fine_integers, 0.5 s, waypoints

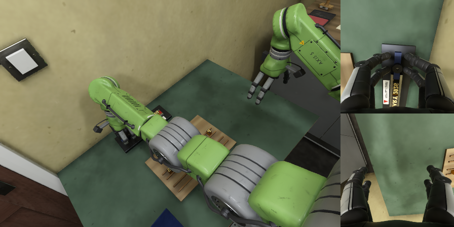R 421 -183 130, 0 0 -100, 0 100 0, 126, tips 18 -74 147, 18 74 147, -18 74 147, -18 -74 147. L 662 336 46, -1 10 -99, 99 14 1, 29, tips 19 23 146, 18 -22 146, -18 -23 146, -18 23 147. Base. Camera 160 336 703, 56 -25 -79, -57 -81 -16
42100,-18328,12973,1,-31398,5,12610,1842,-7384,14667,1842,7366,14673,-1842,7366,14673,-1842,-7365,14673,66227,33630,4648,-20127,-23173,-1102,2910,1856,2271,14640,1842,-2239,14628,-1842,-2303,14623,-1842,2279,14669,0,0,0

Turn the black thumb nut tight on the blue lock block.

42102,-18318,12974,1,-31387,5,12610,1842,-7381,14668,1842,7362,14675,-1842,7362,14675,-1842,-7362,14674,65240,33185,4521,-11879,-27877,-676,2932,1855,2281,14641,1842,-2268,14636,-1842,-2333,14666,-1842,2263,14675,13,7,-1
